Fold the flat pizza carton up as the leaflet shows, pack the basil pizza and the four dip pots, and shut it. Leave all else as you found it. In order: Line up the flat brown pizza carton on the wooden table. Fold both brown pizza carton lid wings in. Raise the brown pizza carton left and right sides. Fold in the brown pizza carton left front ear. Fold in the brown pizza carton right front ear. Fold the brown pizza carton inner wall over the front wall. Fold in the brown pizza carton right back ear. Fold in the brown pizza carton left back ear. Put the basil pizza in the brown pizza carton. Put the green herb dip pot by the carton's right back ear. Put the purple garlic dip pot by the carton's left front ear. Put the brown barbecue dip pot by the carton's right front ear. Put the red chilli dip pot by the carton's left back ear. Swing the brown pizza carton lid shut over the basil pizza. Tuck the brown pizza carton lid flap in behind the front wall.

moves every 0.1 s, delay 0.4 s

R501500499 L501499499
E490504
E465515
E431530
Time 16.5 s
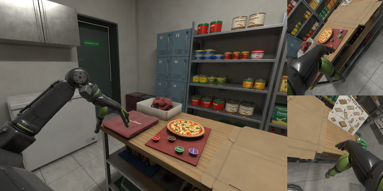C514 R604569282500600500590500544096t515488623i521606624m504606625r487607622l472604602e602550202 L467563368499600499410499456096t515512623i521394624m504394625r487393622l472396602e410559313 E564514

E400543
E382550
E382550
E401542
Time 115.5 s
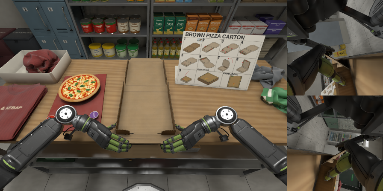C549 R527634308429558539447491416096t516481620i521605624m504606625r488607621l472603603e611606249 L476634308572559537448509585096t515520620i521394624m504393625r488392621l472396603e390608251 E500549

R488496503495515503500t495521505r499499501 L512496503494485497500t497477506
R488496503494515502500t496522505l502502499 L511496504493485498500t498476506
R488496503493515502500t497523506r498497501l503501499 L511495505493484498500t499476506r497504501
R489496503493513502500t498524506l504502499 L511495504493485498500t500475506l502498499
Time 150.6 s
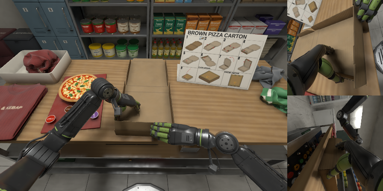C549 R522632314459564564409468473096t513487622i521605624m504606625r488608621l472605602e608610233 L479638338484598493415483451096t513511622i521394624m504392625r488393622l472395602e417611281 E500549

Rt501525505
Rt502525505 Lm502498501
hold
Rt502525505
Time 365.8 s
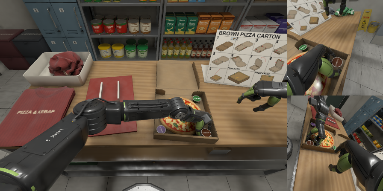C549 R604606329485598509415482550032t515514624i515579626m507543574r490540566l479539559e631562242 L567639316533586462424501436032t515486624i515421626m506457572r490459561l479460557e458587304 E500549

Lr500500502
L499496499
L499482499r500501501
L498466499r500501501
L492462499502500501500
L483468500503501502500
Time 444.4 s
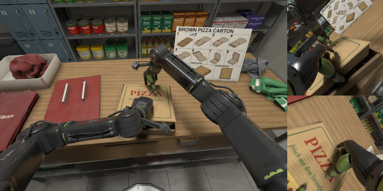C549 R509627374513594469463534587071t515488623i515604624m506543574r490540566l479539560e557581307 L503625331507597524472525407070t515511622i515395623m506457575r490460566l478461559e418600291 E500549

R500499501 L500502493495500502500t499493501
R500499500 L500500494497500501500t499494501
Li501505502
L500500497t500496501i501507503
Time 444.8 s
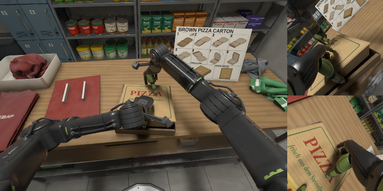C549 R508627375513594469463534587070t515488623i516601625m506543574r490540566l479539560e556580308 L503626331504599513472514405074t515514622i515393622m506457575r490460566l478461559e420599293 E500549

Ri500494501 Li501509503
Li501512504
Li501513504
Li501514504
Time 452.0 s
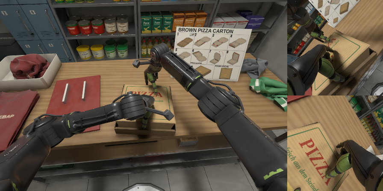C549 R509628377513594468464534587072t515488623i515605624m506543574r490540566l479539560e555579309 L503625330501600503471503404070t516510623i515394623m506457575r490460566l478461559e422598295 E500549

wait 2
R501499495 L500507496498501501500
R501499491 L500504496502501500500
R501499490 L500501498503501500500t497497501
R500499492 L500500500502501500500
R499499494 L500501503e497496502
R500499496 L500503505
L500506504500501500500
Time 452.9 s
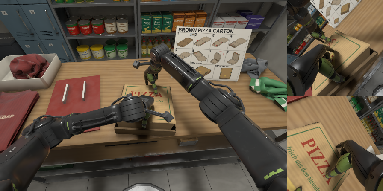C549 R509627375513594468464534587072t515488623i515605624m506543574r490540566l479539560e558581308 L503624329502600507471508405068t516510622i517397624m506457575r490460566l478461559e421599294 E500549

Ri501497501 L499509502i500505501
L499509501t496492501i500505501
Ri501495502 Lt496493501i499505501
Ri502494502 L499509502
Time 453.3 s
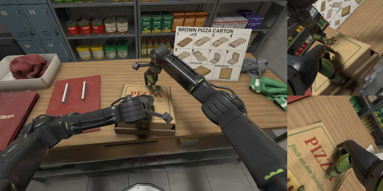C549 R509627373513594468464534587073t515488623i514608623m506543574r490540566l479539560e559582308 L503624331503600509470509405069t516514622i518404626m506457575r490460566l478461559e421598295 E500549

Lt496492501i499506501
Ri502494502 Li499506501
Ri502493503
Li499506501
R499499499i502492503
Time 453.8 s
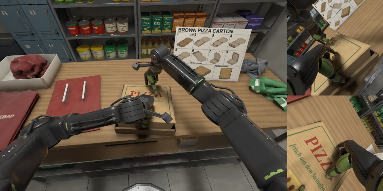C549 R509628373513594468465534587073t515488623i514608622m506543574r490540566l479539560e558582308 L504624331504599510470510405069t515514622i517403626m506457575r490460566l478461559e420598295 E500549

Lt496493501
Ri502491503
hold
hold
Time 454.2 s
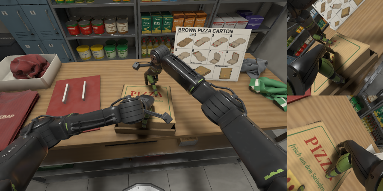C549 R509627374513594469465534587073t515488623i515608623m506543574r490540566l479539560e558582308 L504624331504599509469510405069t515514622i516403626m506457575r490460566l478461559e420598295 E500549

R500501497504499501500e510504498 L497505499501499501500i499506501
R500503497507499503500i502491503 L497502495502499501500
R501503496507500504500i502490503 L498499493503500500500
R501502496506500503500 L498496492505500499500
R500501496i501491502 L497495493509500498500
Ri500491502 L498494494512500496500t498497500i501498500
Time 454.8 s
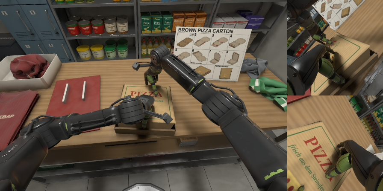C549 R509628373512595472464530588072t515488623i515606624m506543574r490540566l479539560e562584307 L504624330504599511470511405068t515513622i515403626m506457575r490460566l478461559e420598294 E500549

R499501496t500503501 L498494494514500496500i501489498
R500500496501499501500i500492502 L498495495513500496500i500487497
R500500496i501491502 L500496499509500497500t499499501i500490498
R500501496t501504501i501490502 L500498504505500499500
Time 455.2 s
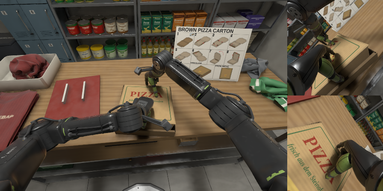C549 R509629373509597479464523590072t515485622i516602625m506543574r490540566l479539560e565586305 L503623327506598520470521407061t514509623i515409627m506457575r490460566l478461559e418600291 E500549

R500501496 L500499508t500498501
Rt500505502 L500500509
R500501496t501505502 L500502508t499495500
R499502495502500501500 L500504507i500498499
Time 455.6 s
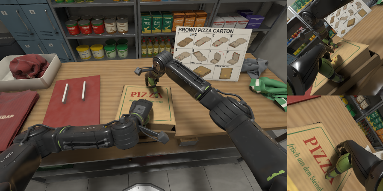C549 R510629372509597479463523590072t515486622i515601625m506543574r490540566l479539560e565586305 L503621327511593535472536411070t514510622i515395624m506457575r490460566l478461559e416602288 E500549

R499502495504499502500t501505501 L501505505e497498501
R500502495504499502500t502505501i502489503 L501504502t497492501
L500501502t496492502
hold
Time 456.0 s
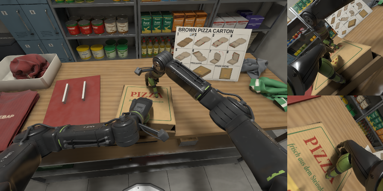C549 R510629372509597479464523590071t514487623i515603624m506543574r490540566l479539560e566587304 L503621329511593535472536411072t517514622i515397624m506457575r490460566l478461559e416602289 E500549

Ri502488503
Rt502505501
Ri502488503
Rt502504501
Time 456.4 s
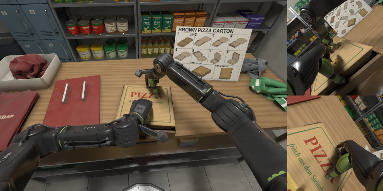C549 R510629372508598482464520591071t515488622i515603624m506543574r490540566l479539560e567588304 L503623330511593535472537411072t516514621i515399625m506457575r490460566l478461559e415602289 E500549

hold
hold
hold
Ri502488503 Lt496492501
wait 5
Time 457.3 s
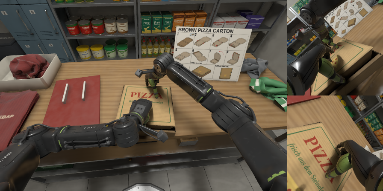C549 R510629372508598482463520591071t515488623i515604624m506543574r490540566l479539560e567588304 L503623330511593535472536411071t516514622i515399625m506457575r490460566l478461559e415602289 E500549

hold
hold
hold
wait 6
Lt497493501
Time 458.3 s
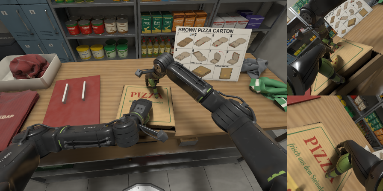C549 R510629372508598482463520591071t515488623i515604624m506543574r490540566l479539560e567588304 L503623330511593535472536411070t516513622i515399625m506457575r490460566l478461559e415602289 E500549

hold
hold
hold
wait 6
Lt497494501
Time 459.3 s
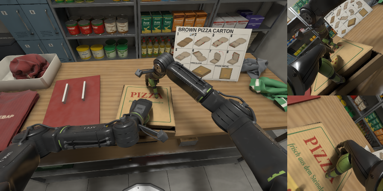C549 R510629372508598482463520591071t515488623i515604624m506543574r490540566l479539560e567588304 L503623330511593535472537411070t516513622i515398625m506457575r490460566l478461559e415602289 E500549

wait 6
Rt502504500
hold
hold
Rt503504501
Rt502504501
hold
hold
hold
Rt501504501
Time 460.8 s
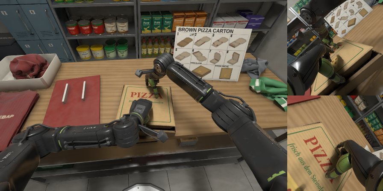C549 R510629372508598482463520591070t515488622i515604624m506543574r490540566l479539560e567588304 L503623330511593535472537411071t516513622i515398625m506457575r490460566l478461559e415602288 E500549

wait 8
Ri501487503
hold
hold
hold
hold
hold
Ri502488503
hold
R498501497500499501500 L500497502
R497500498496499499500 L500494502
R495498500493499497500 L499490502501500500500
R495497500492499497500 L499486502502500499500
R496496499493499497500t500500501 L499484502503500499500
R498496498494499498500t499497500 L499483502503500499500
R498497498494499498500t499496500 L500482502503500499500
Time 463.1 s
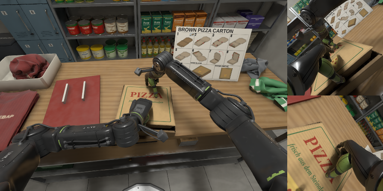C549 R509629372510597476464526590067t516491623i515602624m506543574r490540566l479539560e563585305 L502622330511593535472537411070t516513622i515398625m506457575r490460566l478461559e415601289 E500549

L500482502504500499500
R498498498497499499500i503489503 L500483502504500499500
L499485501504500499500
R498498498498499500500 L499488498504500499500
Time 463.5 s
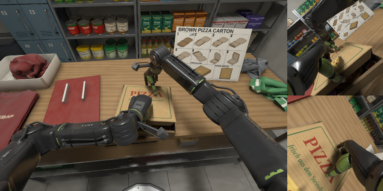C549 R509627373514594468465535587069t515489623i515602625m506543574r490540566l479539560e558581308 L502615330512592538473540413070t516512622i515397625m506457575r490460566l478461559e415600290 E500549

R499499498 L499493492504500499500e499499500
R499499498 L499499487504500500500e499502498
R499499499t500502501i502491502 L499501484504500500500e499505495
L500503483504500499500e499507493
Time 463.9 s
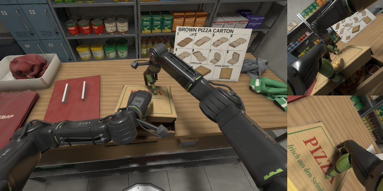C549 R509627373515593465465538586071t515487623i515601625m506543574r490540566l479539560e555579308 L502609330514589543474545415069t515511622i515397625m506457575r490460566l478461559e415599291 E500549

R500499499i501495501 L500507481504500499500
L499510480503500499500
Ri500498500 L499512479503500499500t501502501
Rt500499500i499499500 L500511481503500499500t502504501
